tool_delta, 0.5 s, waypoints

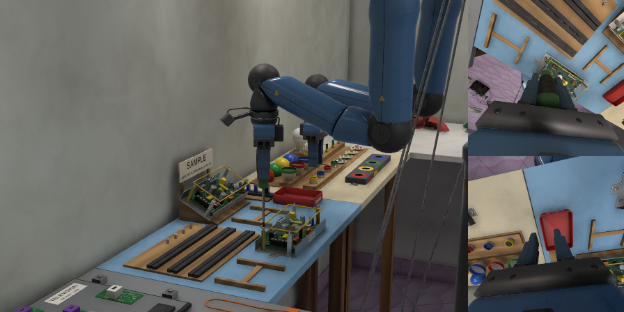R 239 525 2023, 0 100 0, -42 0 -91, 32. L 69 447 1622, 0 100 0, 4 0 100, 31. Base. Camera 650, 0 24 97, 100 1 0

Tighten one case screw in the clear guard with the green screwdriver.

R500500500 L501500498500499431469 B500500500
